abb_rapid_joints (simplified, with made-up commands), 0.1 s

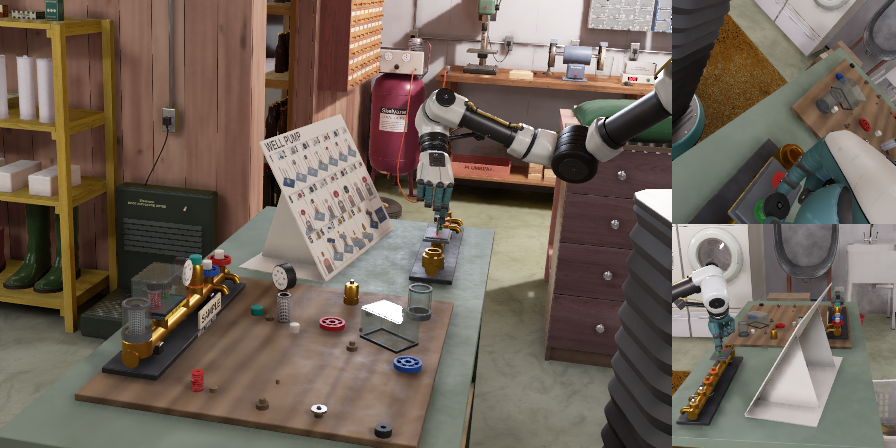R joints 30 39 78 74 -111 -83, 448 -395 989, 0 -1 -100, 0 100 -1, 9, tips 15 30 125, 15 64 126, 7 44 74, -10 40 66, -21 40 59. Torso joints 446. Base. Camera 731 1382 1482, -3 -96 -28, -100 2 4
MoveAbsJ [30.4,38.6,78.2,74.4,-110.9,-83.4], v10, fine, tool0;
g_MoveTo 9.2;
Set_thumb [15.0,29.5,124.6];
Set_index [15.4,63.6,125.8];
Set_middle [6.6,43.8,73.8];
Set_ring [-10.1,40.0,66.0];
Set_little [-21.3,39.6,59.1];
Set_torso [445.7];
Set_base [0.0,0.0,0.0];

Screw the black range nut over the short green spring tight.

MoveAbsJ [28.4,40.1,80.2,76.0,-107.8,-79.3], v80, fine, tool0;
g_MoveTo 0.0;
Set_thumb [15.5,37.8,122.7];
Set_index [15.9,56.1,123.3];
Set_middle [6.5,43.9,74.0];
Set_ring [-10.1,40.1,66.2];
Set_little [-21.0,39.6,59.1];
Set_base [0.2,-0.1,0.0];
